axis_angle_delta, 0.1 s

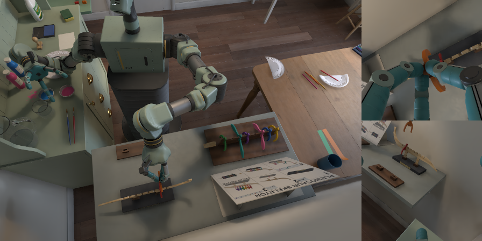R 266 -363 260, 74 67 -7, 65 -74 -18, 142, tips 0 -82 147, 71 41 147, -71 41 147. L 668 126 283, 58 12 -80, 19 -98 0, 1, tips 0 14 146, 5 -3 146, -6 -3 146. Base. Camera 796 158 1017, -43 6 -90, 3 100 5

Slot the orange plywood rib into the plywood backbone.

right position: 0.0 0.0 0.0; rotation: -0.89 -0.21 0.41 0.1
left position: 1.8 -2.7 -3.4; rotation: 0.00 -0.98 -0.18 0.3; gripper: 0.3; thumb: 0.0 -1.4 -0.7; index: -1.8 1.1 -1.3; middle: 1.7 1.0 -1.2
base: 0.0 0.0 0.0
